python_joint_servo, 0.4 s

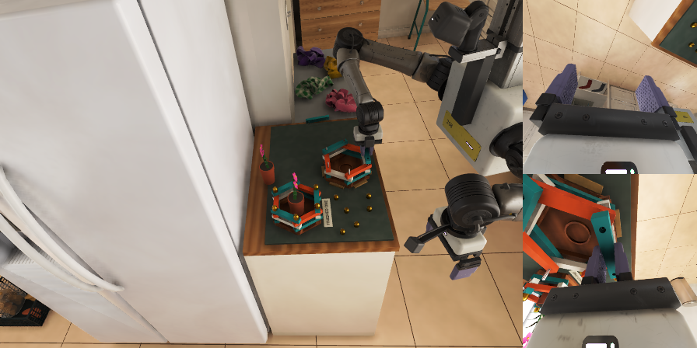R joints 111 33 -112 129 -83 71 13, 375 -102 117, 0 0 -100, -98 20 0, 17. L joints -12 122 23 97 122 -94 18, 429 475 347, 0 0 -100, 0 -100 0, 94. Torso joints 528. Base. Camera 778 807 1036, 1 -70 -71, -98 15 -15
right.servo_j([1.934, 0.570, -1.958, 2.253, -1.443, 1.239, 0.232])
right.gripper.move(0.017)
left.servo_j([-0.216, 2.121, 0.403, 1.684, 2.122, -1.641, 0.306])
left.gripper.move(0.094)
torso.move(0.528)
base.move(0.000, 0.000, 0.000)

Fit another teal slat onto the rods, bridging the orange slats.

right.servo_j([1.904, 0.562, -1.976, 2.253, -1.486, 1.223, 0.248])
right.gripper.move(0.011)
